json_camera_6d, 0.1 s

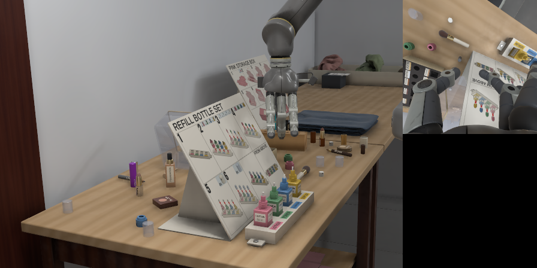R 228 -14 1641, 3 98 18, -10 18 -98, 42, tips 0 -34 176, 30 125 156, 0 32 178, -30 119 162. Base. Camera 543, -3 -97 -24
{"arm": {"position": [0.228, -0.014, 1.641], "rotation": [0.994, -0.015, -0.105, -0.101, 0.180, -0.978], "gripper": 0.042, "thumb": [0.000, -0.034, 0.176], "index": [0.030, 0.125, 0.156], "middle": [0.000, 0.032, 0.178], "ring": [-0.030, 0.119, 0.162]}, "base": [0.000, 0.000, 0.000]}

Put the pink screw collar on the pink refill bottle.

{"arm": {"position": [0.248, -0.018, 1.687], "rotation": [0.975, 0.017, -0.221, -0.220, 0.191, -0.956], "gripper": 0.042, "thumb": [0.000, -0.033, 0.176], "index": [0.030, 0.125, 0.157], "middle": [0.000, 0.031, 0.178], "ring": [-0.030, 0.123, 0.158]}, "base": [0.000, 0.000, 0.000]}
